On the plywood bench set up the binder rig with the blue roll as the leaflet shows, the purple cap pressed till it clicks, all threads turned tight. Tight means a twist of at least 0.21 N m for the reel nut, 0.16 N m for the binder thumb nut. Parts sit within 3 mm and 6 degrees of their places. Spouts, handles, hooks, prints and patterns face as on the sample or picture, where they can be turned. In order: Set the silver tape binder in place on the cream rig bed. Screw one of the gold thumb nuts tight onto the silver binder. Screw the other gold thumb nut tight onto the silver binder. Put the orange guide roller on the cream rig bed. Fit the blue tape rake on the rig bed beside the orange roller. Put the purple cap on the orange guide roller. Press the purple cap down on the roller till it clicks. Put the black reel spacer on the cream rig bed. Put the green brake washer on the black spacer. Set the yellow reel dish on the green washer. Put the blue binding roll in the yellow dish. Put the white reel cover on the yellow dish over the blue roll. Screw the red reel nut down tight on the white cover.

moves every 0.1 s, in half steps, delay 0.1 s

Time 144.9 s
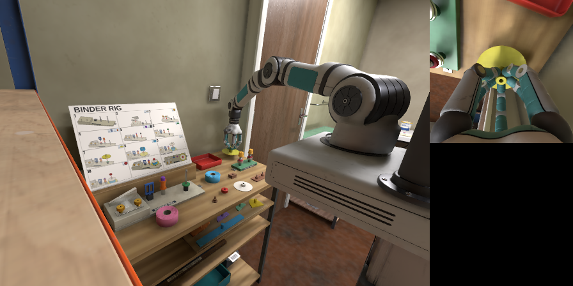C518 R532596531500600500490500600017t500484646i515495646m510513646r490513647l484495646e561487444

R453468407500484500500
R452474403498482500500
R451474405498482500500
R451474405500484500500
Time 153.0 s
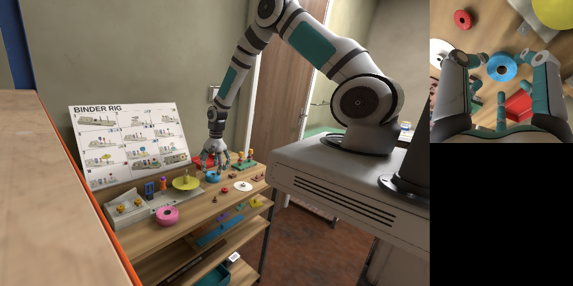C518 R506599457501600500456501590081t500451647i546485646m528540646r471539646l454485646e543451414

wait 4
R502508500
R500520500
R500528500
R502530498t500502500i499500500m499499500r501499500l501500500
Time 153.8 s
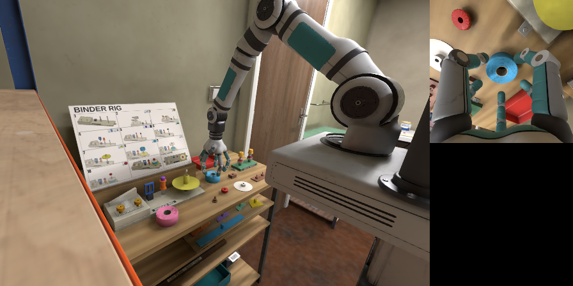C518 R506601457501600500456501590081t500451647i546485646m528540646r471539646l454485646e542453415

R502526498t500505500i496501500m497496500r503496500l504501500
R502522498t500505500
R502512500t500505500i496502500m497496500r503496500l504502500
Rt500505500i496502500m497496500r503496500l504502500
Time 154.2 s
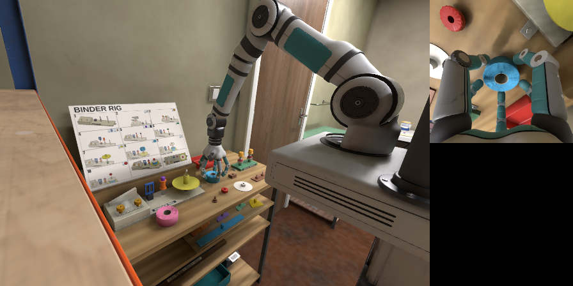C518 R506608456501600500456501590075t500455647i544486646m527537646r473537646l456486646e540457417

Rt500505500i496502500m497496500r503496500l504501500
Rt500506500i496501500m498496500r503496500l505501500
Rt500500499i496501500m501500500r500501500l504501500
Rt500502499i499500500m500499500r501499500l501500500
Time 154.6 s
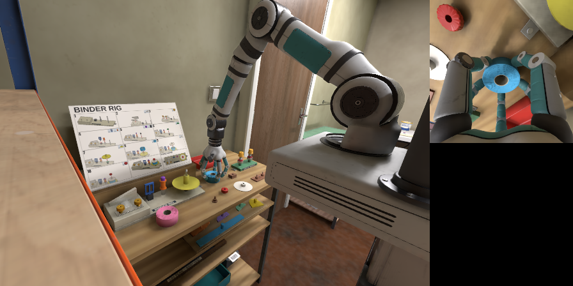C518 R506608457501600500456501590067t500459647i540487646m525534647r476534647l460487647e540458418

R502496500t500507498i493502498m495493498r505493498l507502498
R502482500t500513497i486504496m490486495r509486495l513504496
R502464498t500516495i481506494m487483493r512483493l518506494
R499438496500496502500t500515495
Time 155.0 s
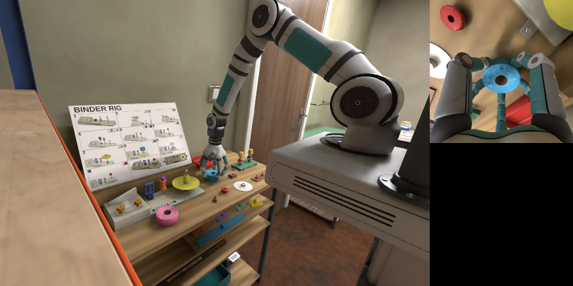C518 R506606457501600500456501590065t500460647i538488646m524533647r476533646l462488646e540457417

R493420491500492502500
R479416475500488500500i483505494
R465424457500484498500
R450440445500482500500
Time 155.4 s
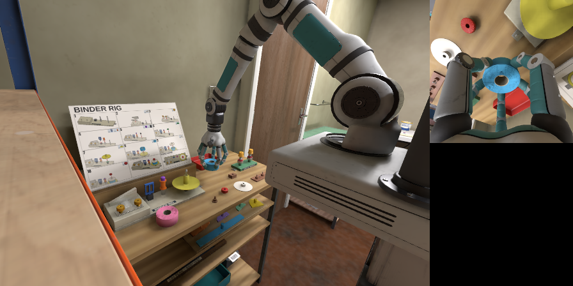C518 R502589453500600500450500586065t500461647i538488646m524533646r476533646l462488646e544446409

R442456436500482500500
R438466430500482500500
R436468429498482500500
R440470434498484500500
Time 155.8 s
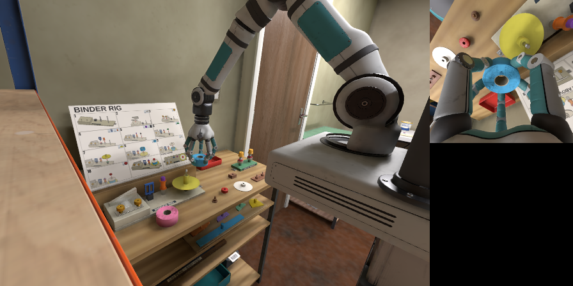C518 R489580438500600501438500579065t500461647i538488646m524533646r476533646l462488646e542440398

R449474441500488502500
R465492459500494502500
R482512480
R495514493
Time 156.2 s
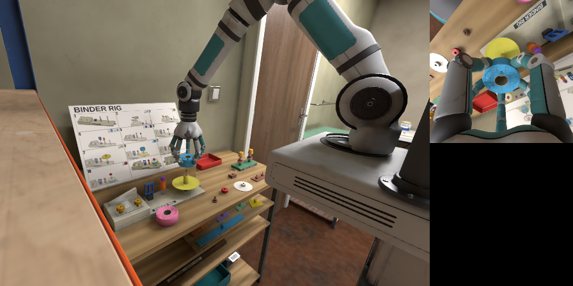C518 R479577427500600500432500574065t500461647i538488646m524533646r476533646l462488646e539439391

hold
hold
hold
hold
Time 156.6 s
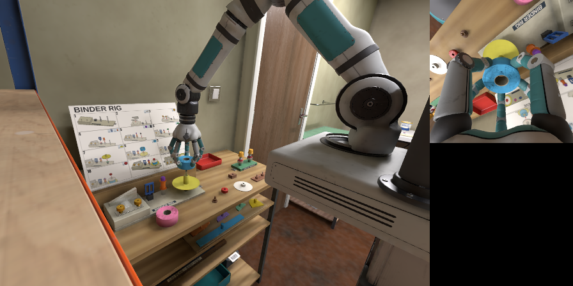C518 R478578427500600500433500574065t500461647i538488646m524533646r476533646l462488646e538440392

hold
R504512501
R506526501
R504536499
R502536498i483506494r513484493l517506494
